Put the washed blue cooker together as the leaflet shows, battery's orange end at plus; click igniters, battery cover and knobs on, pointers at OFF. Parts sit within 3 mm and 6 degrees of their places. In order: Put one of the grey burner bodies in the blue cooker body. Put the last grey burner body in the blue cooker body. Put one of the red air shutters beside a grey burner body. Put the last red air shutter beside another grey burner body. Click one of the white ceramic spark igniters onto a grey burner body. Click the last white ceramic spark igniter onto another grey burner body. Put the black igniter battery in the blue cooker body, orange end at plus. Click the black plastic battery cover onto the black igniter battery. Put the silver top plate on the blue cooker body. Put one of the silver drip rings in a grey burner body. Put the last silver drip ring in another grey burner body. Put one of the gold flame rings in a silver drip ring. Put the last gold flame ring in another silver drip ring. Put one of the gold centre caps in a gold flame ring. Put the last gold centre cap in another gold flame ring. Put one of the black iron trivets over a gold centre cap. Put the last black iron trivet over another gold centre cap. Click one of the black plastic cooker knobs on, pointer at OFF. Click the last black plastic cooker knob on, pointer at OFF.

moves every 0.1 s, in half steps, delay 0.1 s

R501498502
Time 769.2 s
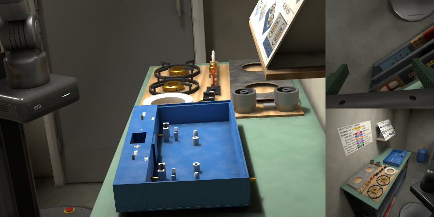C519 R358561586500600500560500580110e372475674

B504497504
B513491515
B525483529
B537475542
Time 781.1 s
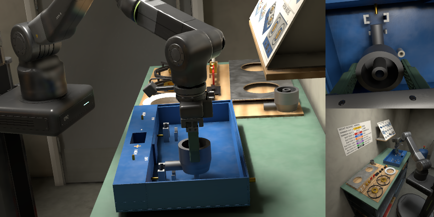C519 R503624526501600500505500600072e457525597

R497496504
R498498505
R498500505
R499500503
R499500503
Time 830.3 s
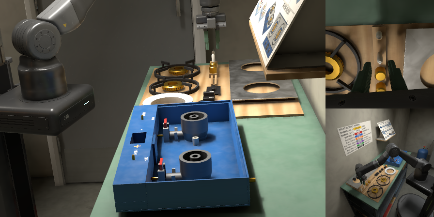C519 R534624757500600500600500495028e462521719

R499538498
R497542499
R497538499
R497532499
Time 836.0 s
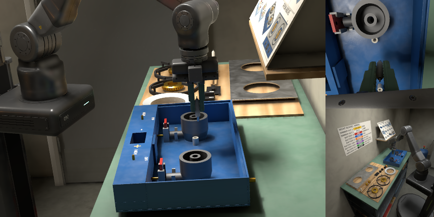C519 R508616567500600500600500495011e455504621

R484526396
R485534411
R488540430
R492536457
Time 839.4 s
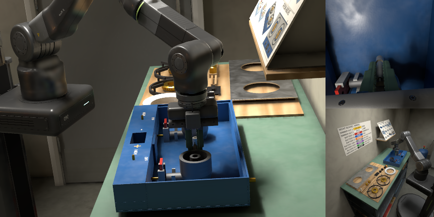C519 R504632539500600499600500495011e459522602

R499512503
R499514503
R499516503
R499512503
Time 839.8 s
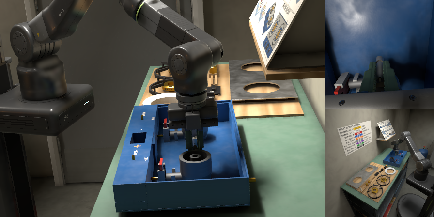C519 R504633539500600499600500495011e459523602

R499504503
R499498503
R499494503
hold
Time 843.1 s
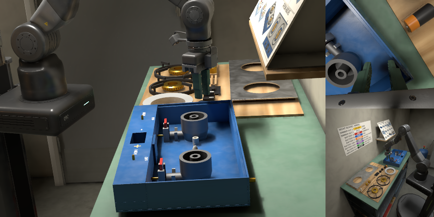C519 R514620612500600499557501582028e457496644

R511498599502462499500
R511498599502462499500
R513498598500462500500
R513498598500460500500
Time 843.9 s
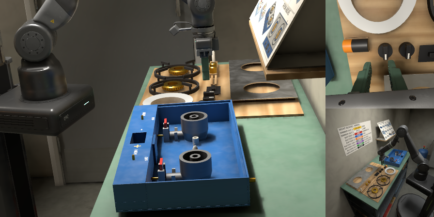C519 R520620655501600499503501600028e457494666

R511498599501460502500
R513498598502462499500
R513498598502462499500
R511498599502462499500
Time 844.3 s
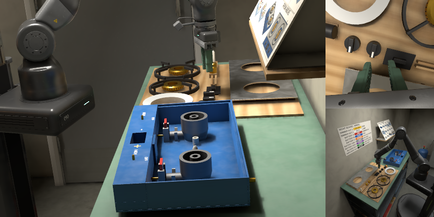C519 R523620676500600499474501597028e457496677

R511500599500460500500
R511500598500460500500
R512498597502462499500
R513498598502462499500
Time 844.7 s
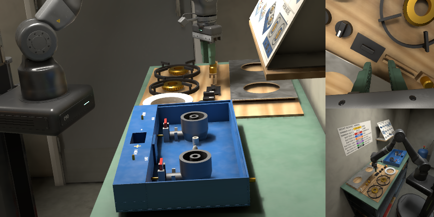C519 R526620698500600499447501585028e458499688

R513500598500462500500
R513500598500460500500
R511500598502460499500
R511500598502462499500
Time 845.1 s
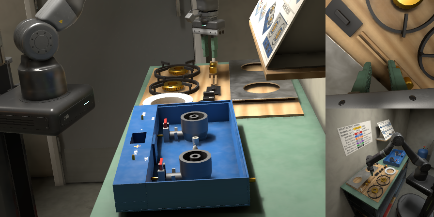C519 R529620719500600499425501566028e459504698

R511500598500462500500
R513500598500460500500
R513500598502460499500
R512502597503462501500
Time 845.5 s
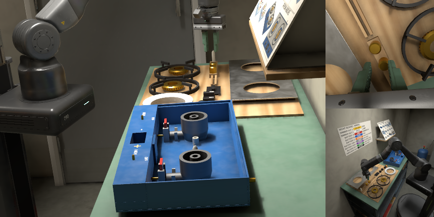C519 R532620740500600499409501542028e460510709

R512502597501462502500
R511504595500462500500
R510506587502466499500
R507506564502476499500
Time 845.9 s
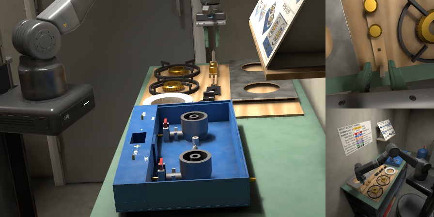C519 R535622761500600499401500515028e461521720

R503506538502484499500
R502502517
hold
hold
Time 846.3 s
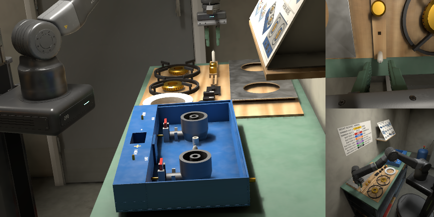C519 R536623768500600500400500505028e462527725

hold
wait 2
R496500496
hold
hold
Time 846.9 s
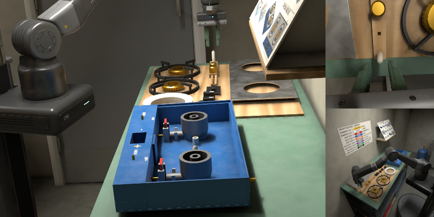C519 R536623768500600500400500505028e462527725

hold
R497504499
R497514499
R497528499
R499536498
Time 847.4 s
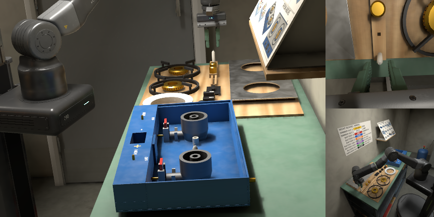C519 R536625768500600500400500505028e462528725

R499540498
R499538498
R496532497
R497520499
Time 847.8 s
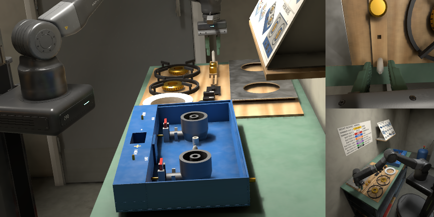C519 R536633768500600500400500505028e464532727

R497508499
hold
hold
R497498499500498500472
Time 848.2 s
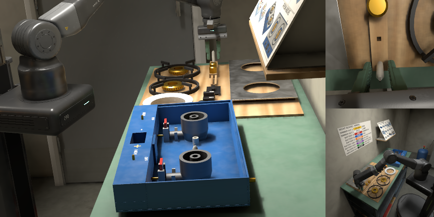C519 R536636768500600500400500505028e465533727

hold
hold
hold
hold
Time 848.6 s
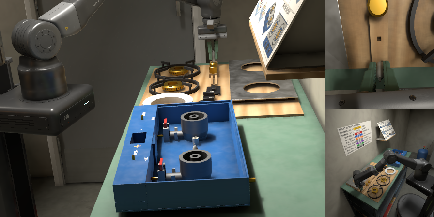C519 R536636768500600500400500505011e465533727

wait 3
R499484498
R498470496
R496456493
R495448485
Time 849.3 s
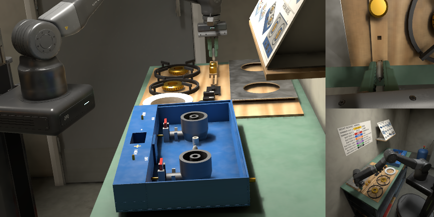C519 R536632768500600500400500504011e464532726

R492442466
R490440445
R485444420
R481452404
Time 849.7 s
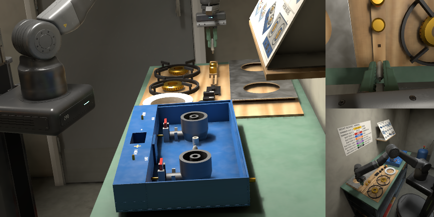C519 R535621759500600500400500505011e461522721

R481462395
R481470391
R481476389
R479480390
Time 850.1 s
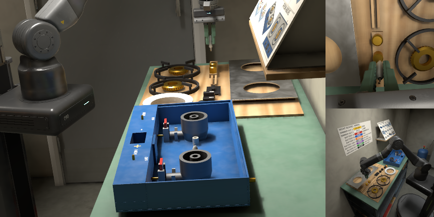C519 R531613737500600501400500505011e458508708

R479482390
R481486389
R481488389
R481490389
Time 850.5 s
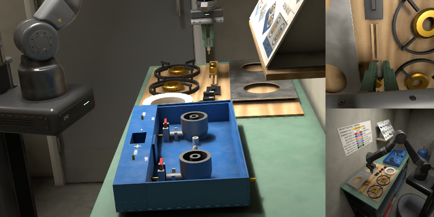C519 R527610713500600501400500505011e454499696

R481492389
R480494387
R480494387
R478496388
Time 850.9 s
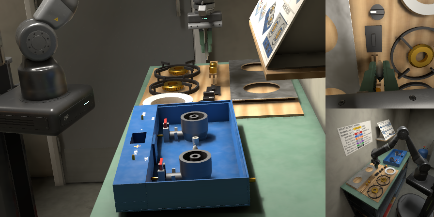C519 R524609689500600501400500504011e452493684

R479498390
R481498389
R480498387
R480498387
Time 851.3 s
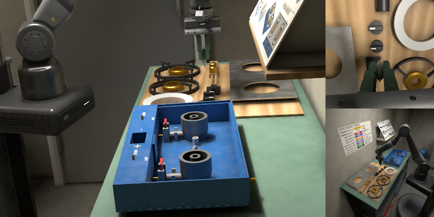C519 R520609666500600501400500504011e450490673

R481496389
R481498389
R478498388
R478498388
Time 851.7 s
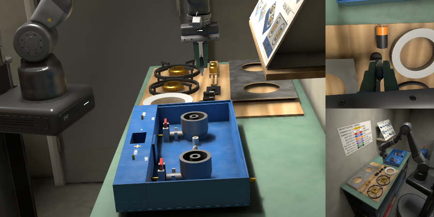C519 R516609642500600501400500504011e449489662

R479498390
R481500389
R481498389
R481498389
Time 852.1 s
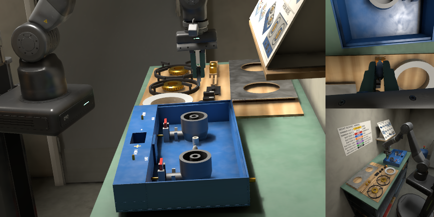C519 R513609618500600501400500504011e449490651

R479498390
R481500391
R482502393
R481510400
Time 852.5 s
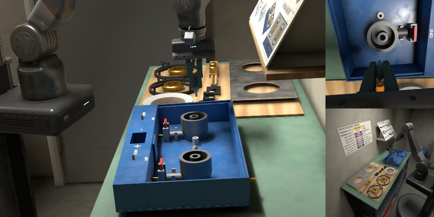C519 R509609595500600501400500504011e450493639

R484524419
R489542441
R492560462
R495572476
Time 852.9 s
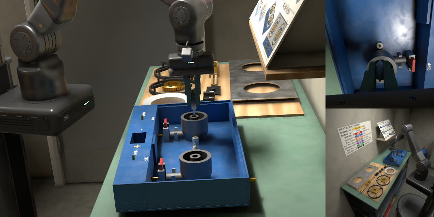C519 R506616578500600500400500504011e453498628

R496560488
R498538496
R498516501
hold
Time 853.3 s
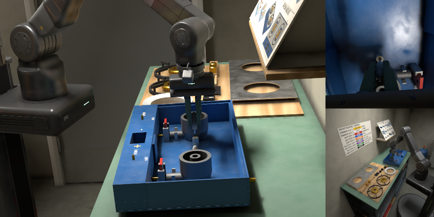C519 R506627576500600500400500504011e458505623

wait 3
R499498503
R500498504
hold
hold
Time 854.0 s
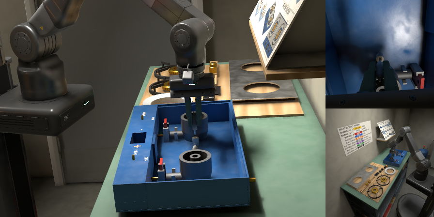C519 R506627576500600500400500504011e458505623

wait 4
R498500501
R496502502
R496506502
R498506501
R499506503
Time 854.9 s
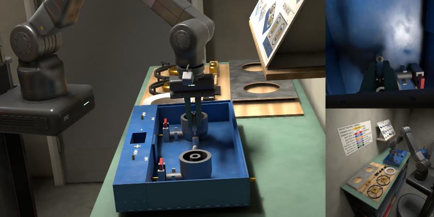C519 R506628576500600500400500505011e458505623

R499508503
R498510501
R498510501
R498510501
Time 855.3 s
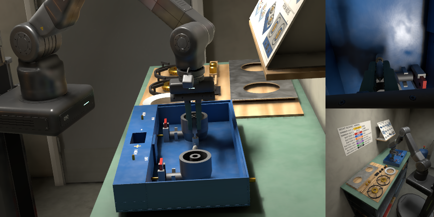C519 R506630576500600500400500504011e459506623

R499510503
R499508503
hold
hold
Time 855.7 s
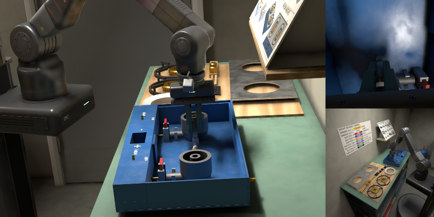C519 R506632576500600500400500505011e460507622

hold
R498502501
R498508501
R498514501
R499518503
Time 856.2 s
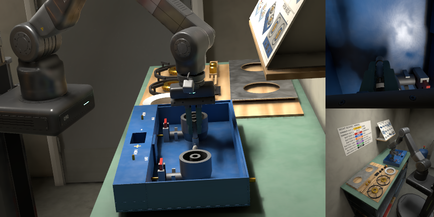C519 R506633576500600500400500504011e460508622

R499516503
R499510503
R499502503
R499496503
hold
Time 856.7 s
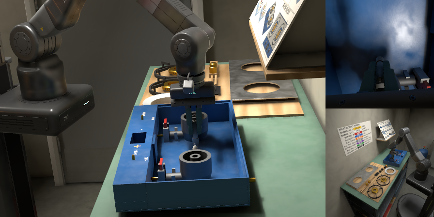C519 R506633576500600500400500504011e460508622

hold
R499496503500500500511
hold
hold
hold
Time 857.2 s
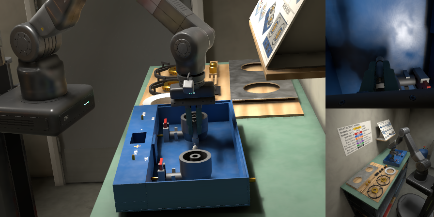C519 R506633576500600500400500504016e460508622

R498498501
hold
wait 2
R498484501
R498470501
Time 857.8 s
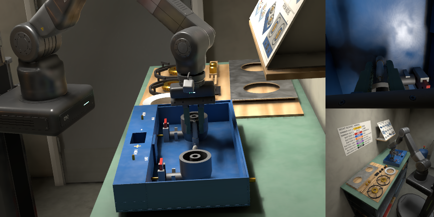C519 R506633576500600500400500504022e460508622

R498454501
R497446504500502500500
R500456513500510500500
R504474530500520500540
